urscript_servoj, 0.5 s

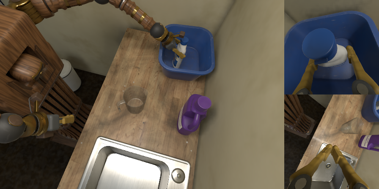R joints 168 0 1 132 -129 33 -147, 379 -143 294, 19 43 -88, 93 19 30, 0. L joints 99 36 49 56 -109 -29 -116, 740 424 164, 71 22 -67, 30 -96 0, 80. Torso joints 541. Camera 672 -232 872, -9 41 -91, 96 26 2
servoj([2.9349, -0.0031, 0.0210, 2.3086, -2.2482, 0.5701, -2.5712]) # right
rq_move(255) # right
servoj([1.7331, 0.6244, 0.8538, 0.9856, -1.9100, -0.5144, -2.0301]) # left
rq_move(50) # left
set_torso([0.541])

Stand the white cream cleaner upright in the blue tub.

servoj([2.9357, -0.0050, 0.0199, 2.3064, -2.2495, 0.5735, -2.5690]) # right
servoj([1.6817, 0.5984, 0.8333, 0.9405, -1.9324, -0.4697, -1.9877]) # left
rq_move(71) # left
